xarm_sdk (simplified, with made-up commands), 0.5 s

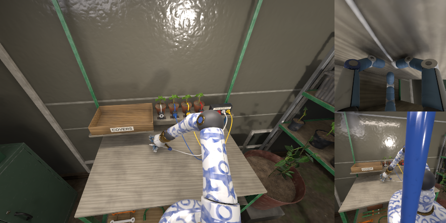R 639 176 15, 40 42 -81, -45 87 23, 27, tips 0 -21 133, 19 11 132, -19 11 132. Base. Camera 26 142 795, 78 -8 -62, -10 -99 0
arm.set_servo_cartesian([638.6, 176.1, 15.4, 164.4, 32.4, -161.2])
arm.set_gripper_position(163)
arm.move_thumb(0.0, -21.4, 132.6)
arm.move_index(18.8, 11.0, 132.0)
arm.move_middle(-18.6, 11.0, 132.3)
base.move(0.0, 0.0, 0.0)

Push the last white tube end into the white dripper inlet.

arm.set_servo_cartesian([644.3, 176.5, 4.7, 164.6, 32.5, -161.2])
arm.set_gripper_position(78)
arm.move_thumb(0.0, -14.7, 132.7)
arm.move_index(12.6, 6.9, 132.7)
arm.move_middle(-11.3, 6.2, 132.6)
base.move(0.1, 0.1, 0.0)
